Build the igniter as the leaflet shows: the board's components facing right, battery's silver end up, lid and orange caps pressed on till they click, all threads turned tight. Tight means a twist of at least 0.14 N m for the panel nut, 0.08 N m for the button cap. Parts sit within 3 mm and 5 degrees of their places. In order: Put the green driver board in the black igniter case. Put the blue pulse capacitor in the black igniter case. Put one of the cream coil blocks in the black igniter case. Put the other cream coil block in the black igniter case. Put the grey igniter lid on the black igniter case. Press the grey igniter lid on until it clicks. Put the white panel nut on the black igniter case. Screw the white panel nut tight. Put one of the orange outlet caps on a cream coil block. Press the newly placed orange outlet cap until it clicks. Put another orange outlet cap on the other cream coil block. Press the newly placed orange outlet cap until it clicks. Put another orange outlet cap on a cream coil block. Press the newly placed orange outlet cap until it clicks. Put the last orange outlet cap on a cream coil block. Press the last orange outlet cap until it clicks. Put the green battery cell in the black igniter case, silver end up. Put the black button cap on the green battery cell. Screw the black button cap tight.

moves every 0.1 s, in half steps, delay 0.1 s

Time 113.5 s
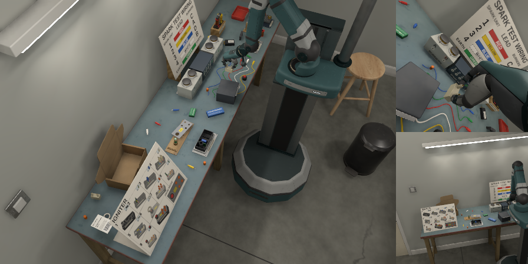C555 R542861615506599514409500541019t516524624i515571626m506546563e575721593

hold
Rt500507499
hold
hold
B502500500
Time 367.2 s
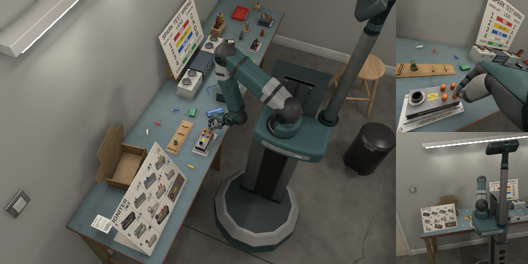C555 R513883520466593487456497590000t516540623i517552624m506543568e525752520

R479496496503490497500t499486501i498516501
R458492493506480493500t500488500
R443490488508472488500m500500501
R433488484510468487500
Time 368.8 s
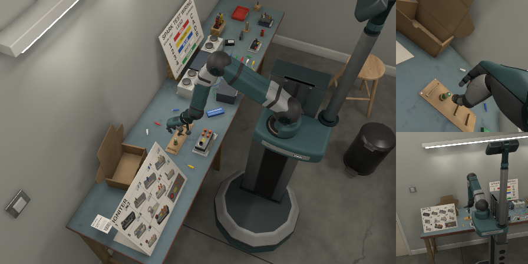C555 R466879508500600500406500533014t515526624i515567625m506544574e517742494

R499500498
R501500497500500500500
R500504500
R500516500
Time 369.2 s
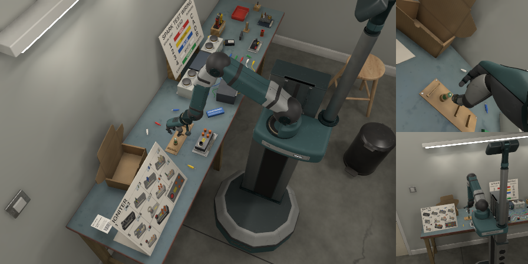C555 R465879508500600500406500533014t515526624i515567625m506544574e516742494

R500530500
R502538499
R500538500
R500534500
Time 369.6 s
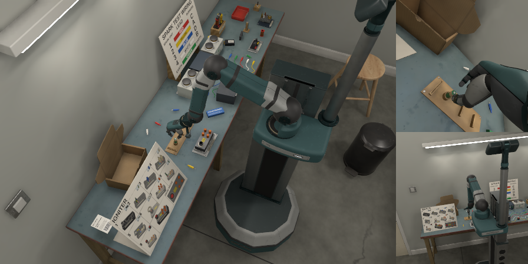C555 R465887508500600500406500533014t515526624i515567625m506544574e514748495

R502530499
R500518500
hold
hold
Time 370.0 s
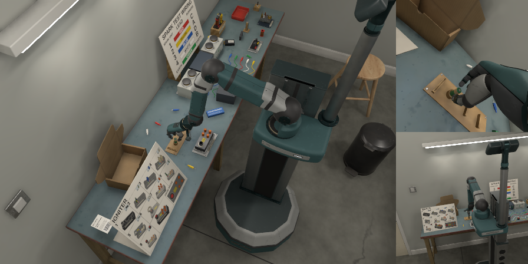C555 R466891508500600500406500533014t515526624i515567625m506544574e512752496

Rt500504500i500495500
hold
Ri500495500
Rt500503500i501494500
Rt500503500i501495500
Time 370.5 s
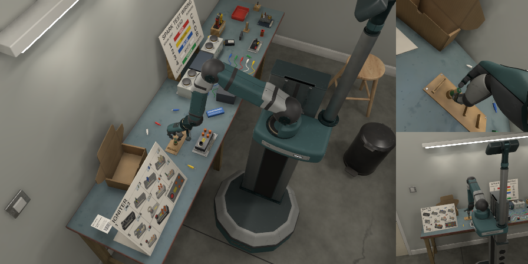C555 R466891508500600500406500533008t515530624i515563626m506544574e512752496

Ri501494500
Rt500503500i501494500
Rt499500500i500498499
Rt500504499i500495498m500500498
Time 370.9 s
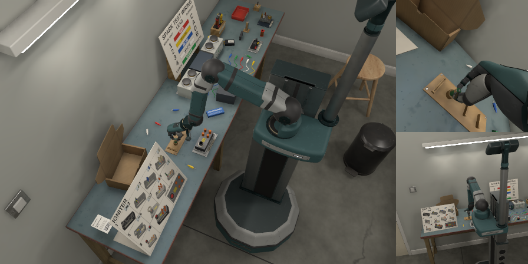C555 R466891508500600500406500533004t515531624i516558626m506544574e512752496

Rt501506498i501494497m500500497
Rt501508498i501494498
Rm500500497
Rm500500497
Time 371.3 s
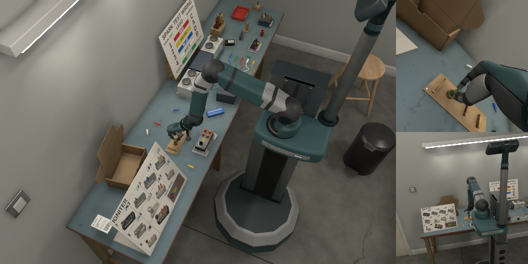C555 R466891508500600500406500533003t515532624i516557625m506544572e512752496

Rm500500497
Rm500500497
R500496500
R500484500m500500497
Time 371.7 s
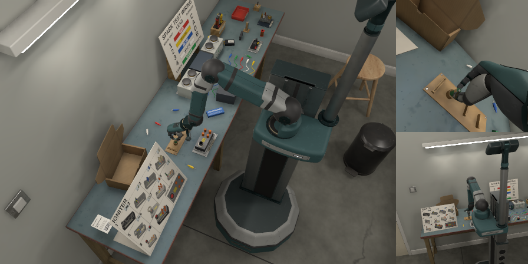C555 R466891508500600500406500533003t515532624i516557625m506544568e512752496

R500468500
R504454498
R512450497
R541456490500502500500
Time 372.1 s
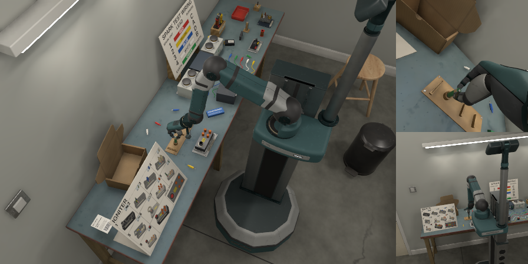C555 R466883508500600500406500533003t515532624i516557625m507544566e515744495

R571466484
R591474480500502500500
R597476478500504500500
R597478478499504498500m500501499
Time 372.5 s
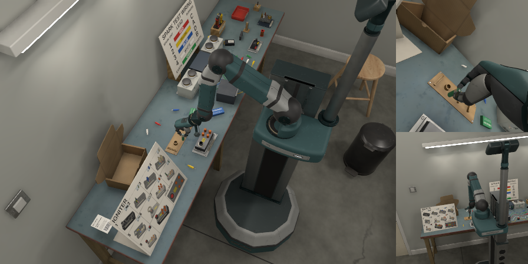C555 R482876505500600500406499535003t515532624i516557625m507544566e521735494

R591480478499504498500
R569496483
R542510492
R520512496
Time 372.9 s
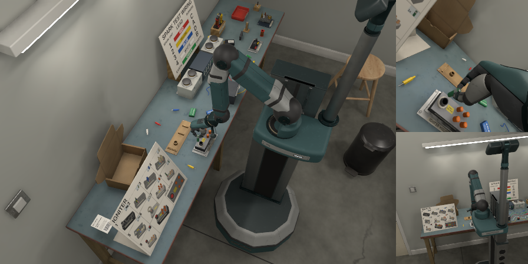C555 R498874500500600500407500537004t515532624i516557625m507545565e522733495

hold
hold
hold
R498506501499500498500
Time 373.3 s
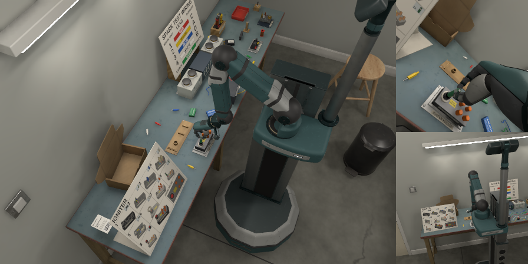C555 R500875500500600500407500537004t515532624i516557625m507545565e522734496

R497510499498500496500
R499514498
R500518500
R500528500
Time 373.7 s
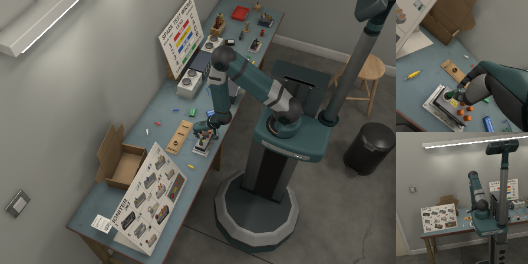C555 R500877500502600499407502537004t515532624i516557625m507545565e520737496

R500534500
R500536500
R500534500
R500522500
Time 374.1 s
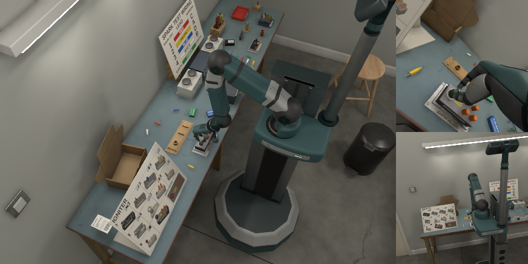C555 R500884500502600499407502537004t515532624i516557625m507545565e516744498

hold
hold
Rt501504499i501495499
Rt500501500i500498500
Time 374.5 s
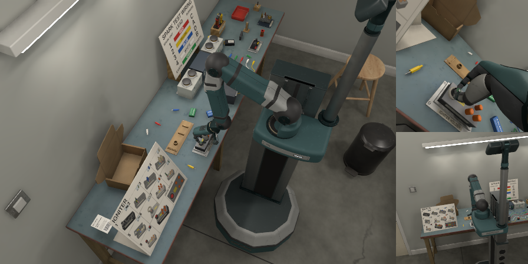C555 R500886500502600499407502537004t515532624i516557625m507545565e516745498

Rt500499500i500501500
Rt500497500i500503500
Rt500496500i500504500
Rt500497500
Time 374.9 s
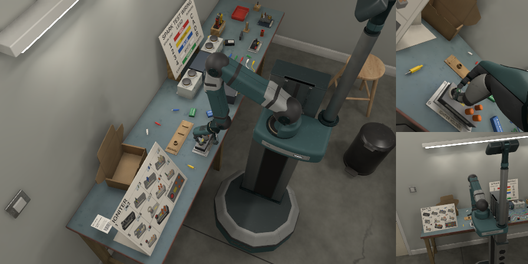C555 R500886500502600499407502537008t515530624i516560626m507545565e516745498

Rt500499500i499502500
Rt500502500
R500498500t500502500i499502499m500500502
R500484500t500501500m500501504
R500470500i500502500m500499506
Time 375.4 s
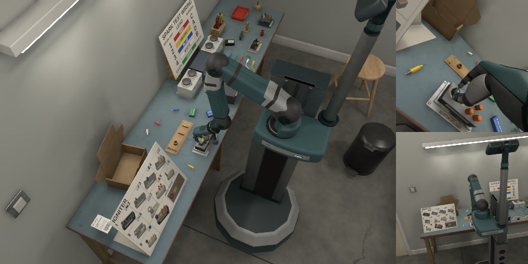C555 R500885500502600499407502537009t515530624i515563625m507545567e516744498

R500466500
R500468500m500500502
R500480500m500500502
Rm500500502
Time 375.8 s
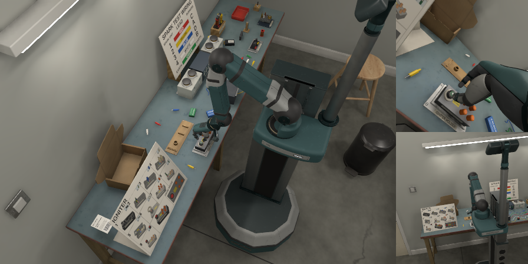C555 R500879500502600500407502537009t515530624i515564625m507545571e520738496

hold
Rm499500502
hold
B496500500
Rm500499501 B488500500
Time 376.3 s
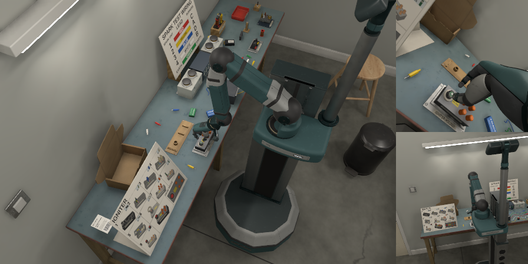C555 R500879500502600500407502537009t515530624i515564626m506544574e520738497

B478500500
B469500500
B460500501
B453500501
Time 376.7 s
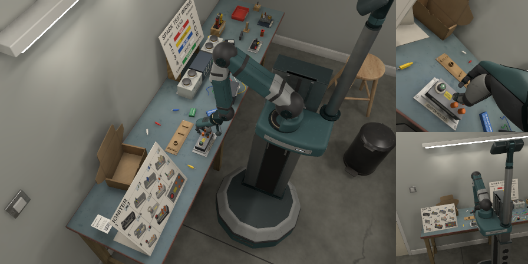C555 R505879512502600500407502537009t515530624i515564625m506543574e525738508

B446500501
B441500500
B436500500
B432500501
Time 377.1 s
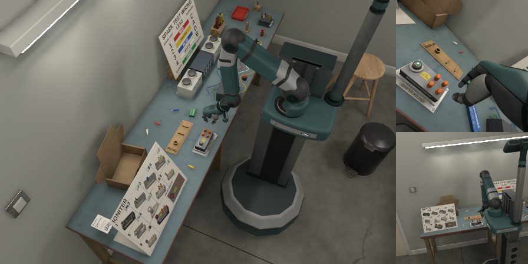C555 R515879534502600500407502537009t515530624i515564625m506543574e535738530

B430500501
B429500501
B429500501
B431500501
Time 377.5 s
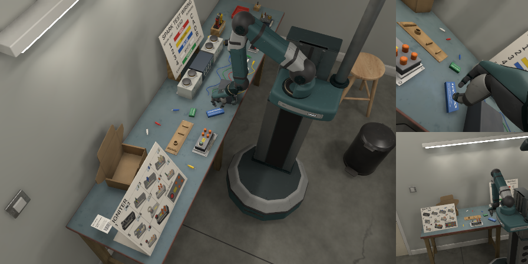C555 R527879561502600499407502536009t515530624i515564625m506543574e547738558

B433500501
B437500501
B442500501
B448500500
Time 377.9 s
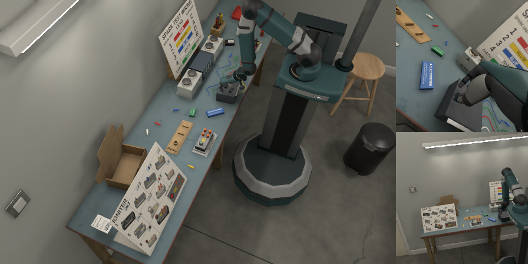C555 R538879586502600499407502536009t515530624i515564625m506543574e558738582

B455500500
B463500500
B471500500
B480500500
